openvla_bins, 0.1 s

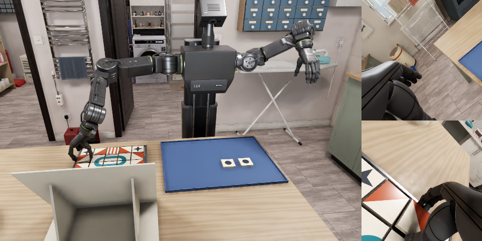R -402 152 1024, 13 88 45, -98 17 -5, 46, tips 12 8 105, 20 66 105, 5 67 105, -8 36 47, -18 35 43. L 504 -178 1031, 0 90 44, -13 -43 89, 81, tips 13 10 103, 18 -89 104, 3 -90 105, -11 -90 102, -24 -88 86. Base. Camera 1475, 0 -90 -44

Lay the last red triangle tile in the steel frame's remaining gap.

128 128 128 128 128 128 148 128 126 128 128 129 128 128 129 128 128 128 128 128 128 128 128 128 128 128 128 128 255 128 128 128 128 128 128 128 128 128 128 128 128 128 128 128 128 128 128
